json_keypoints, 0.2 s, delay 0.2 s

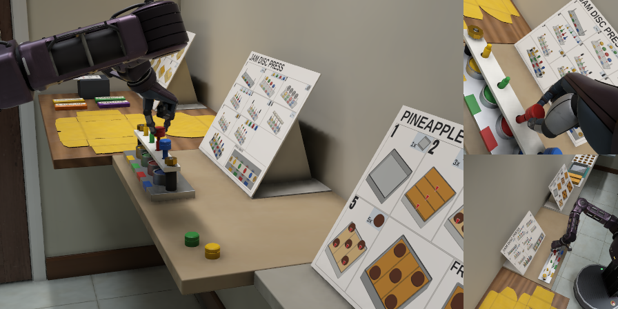R 528 -94 125, -1 0 -100, 100 -9 -1, 10, tips 12 24 104, 12 56 105, 6 38 53, -9 36 47, -18 35 43. Base. Camera -423 -1148 463, 72 63 -27, 66 -75 1
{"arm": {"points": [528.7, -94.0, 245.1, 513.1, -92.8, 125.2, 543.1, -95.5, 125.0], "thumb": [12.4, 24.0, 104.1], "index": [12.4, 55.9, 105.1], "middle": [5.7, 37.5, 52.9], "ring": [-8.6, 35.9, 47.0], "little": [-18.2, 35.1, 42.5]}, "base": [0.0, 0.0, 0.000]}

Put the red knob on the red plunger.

{"arm": {"points": [528.4, -93.6, 235.2, 517.7, -92.8, 115.3, 537.6, -94.6, 115.1], "thumb": [15.1, 48.8, 94.2], "index": [17.4, 30.8, 94.9], "middle": [5.7, 37.0, 53.5], "ring": [-8.9, 35.3, 46.8], "little": [-17.6, 34.3, 43.1]}}
